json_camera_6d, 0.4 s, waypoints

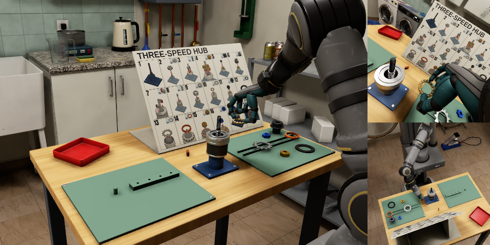R 147 -2 908, -23 96 16, -57 -27 77, 22, tips 13 16 91, 14 62 92, 5 38 53. Base. Camera 422, 3 -93 -36
{"arm": {"position": [0.147, -0.002, 0.908], "rotation": [-0.786, -0.083, -0.612, -0.575, -0.267, 0.774], "gripper": 0.022, "thumb": [0.013, 0.016, 0.091], "index": [0.014, 0.062, 0.092], "middle": [0.005, 0.038, 0.053]}, "base": [0.000, 0.000, 0.000]}

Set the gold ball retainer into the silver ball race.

{"arm": {"position": [0.098, -0.032, 0.843], "rotation": [-0.789, -0.065, -0.611, -0.577, -0.264, 0.773], "gripper": 0.007, "thumb": [0.014, 0.024, 0.088], "index": [0.015, 0.053, 0.089], "middle": [0.005, 0.038, 0.054]}, "base": [0.000, 0.000, 0.000]}
